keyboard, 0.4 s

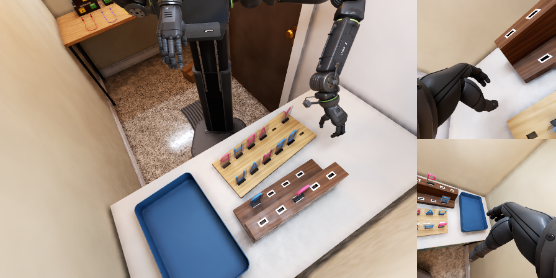R -124 348 514, 0 100 0, -11 0 -99, 81, tips 13 -10 103, 18 89 104, 3 90 105, -11 90 102, -24 88 86. L 373 716 456, 0 100 0, -60 -1 80, 41, tips 13 -13 104, 20 -66 105, 6 -66 105, -8 -34 55, -18 -33 50. Base. Camera 865, -12 84 53, 99 14 0

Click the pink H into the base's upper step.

R> a3 s1 L> a2 r1 s1 B 35 -99 -0.4
